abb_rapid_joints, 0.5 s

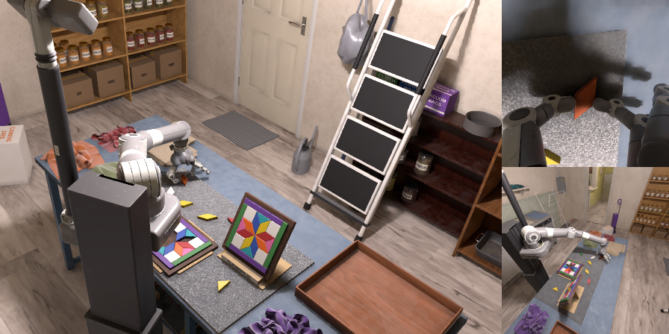R joints -42 107 -82 46 72 82 5, 750 202 28, 5 -4 -100, 82 -56 6, 27, tips 0 -28 158, 30 119 162, 0 23 160, -30 119 162. Torso joints 979. Base. Camera -960 -677 1435, 78 25 -57, 34 -94 6
MoveAbsJ [-41.7,107.0,-82.0,46.0,71.6,82.4,4.7], vmax, fine, tool0;
g_MoveTo 26.9;
Set_thumb [0.0,-27.6,157.8];
Set_index [30.3,118.6,162.2];
Set_middle [0.0,22.5,159.8];
Set_ring [-30.3,118.7,162.0];
Set_torso [979.3];
Set_base [0.0,0.0,0.0];

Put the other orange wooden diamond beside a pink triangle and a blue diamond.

MoveAbsJ [-45.1,103.6,-80.8,53.5,69.5,84.9,0.0], vmax, fine, tool0;
g_MoveTo 12.3;
Set_thumb [0.0,-25.3,157.3];
Set_index [30.3,110.8,167.4];
Set_middle [0.0,19.0,158.6];
Set_ring [-30.3,116.4,164.0];
Set_base [0.3,0.0,0.0];
